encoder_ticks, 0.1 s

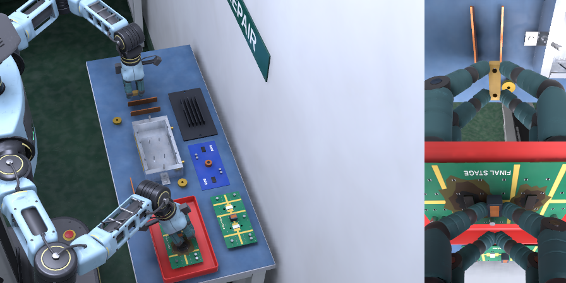R joints 84 81 -94 120 70 -65 -48, 476 -330 838, 37 1 -93, -3 100 0, 11, tips 19 -14 130, 19 13 131, -19 5 129, -19 -6 129. L joints 92 50 -88 113 -87 93 -27, 433 170 900, 0 0 -100, 1 -100 0, 7, tips 19 11 131, 19 -13 131, -19 -12 131, -19 12 131. Torso joints 608. Base. Camera 254 -1244 2349, 19 61 -77, 96 -26 3
3005,2966,982,3412,2842,1304,1505,11,19,-14,130,19,13,131,-19,5,129,-19,-6,129,3100,2619,1043,3334,1055,3101,1745,7,19,11,131,19,-13,131,-19,-12,131,-19,12,131,608,0,0,2048

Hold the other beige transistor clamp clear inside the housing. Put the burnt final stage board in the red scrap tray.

2992,2963,975,3408,2828,1321,1511,0,19,-8,128,19,4,127,-19,-1,126,-19,0,126,3100,2619,1043,3334,1055,3101,1745,0,19,0,126,19,7,121,-19,7,122,-19,-6,122,608,0,0,2048
